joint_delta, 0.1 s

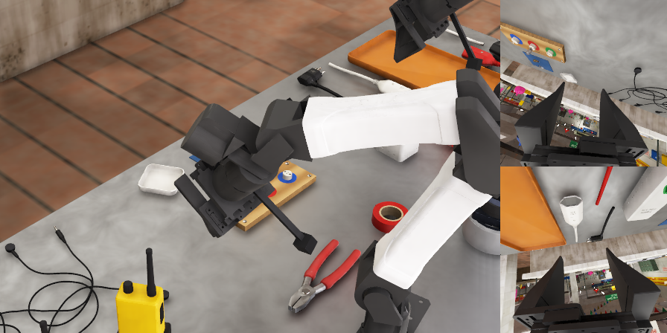R joints -1 -39 139 36 88 1, 301 -299 967, 68 2 -73, 1 100 4, 75. L joints -20 -23 130 43 61 -21, 317 321 964, 58 -30 -76, 22 95 -21, 63. Camera -185 1112 1777, 41 -68 -61, -85 -53 3

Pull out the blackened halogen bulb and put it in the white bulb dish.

L586500496499554542492
